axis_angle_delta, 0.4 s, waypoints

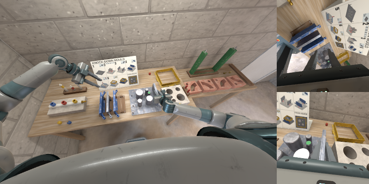R 547 -241 915, 82 1 -57, 1 -100 0, 19. L 592 215 1074, 8 -48 -87, 93 -28 24, 42. Base. Head -9 57. Camera 125 -11 1617, 53 -8 -84, -15 -99 0

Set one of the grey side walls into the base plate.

right position: -0.1 0.1 -0.9; rotation: -0.97 -0.19 -0.15 0.4; gripper: 0.0
left position: 0.0 -0.1 0.0
base: 0.0 0.0 0.0
head: 0.1 0.0
